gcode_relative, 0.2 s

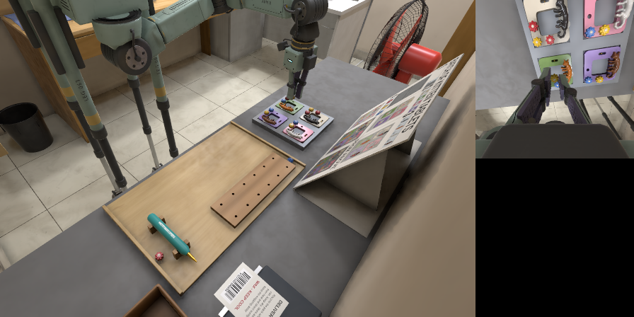R 607 344 68, 1 3 -100, -9 -100 -3, 14. Base. Camera 996 -302 520, -48 50 -72, 70 72 3

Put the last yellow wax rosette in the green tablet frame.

G91 G1 X-4.6 Y14.0 Z-3.0 A0.2 B0.1 C1.5 S10.1
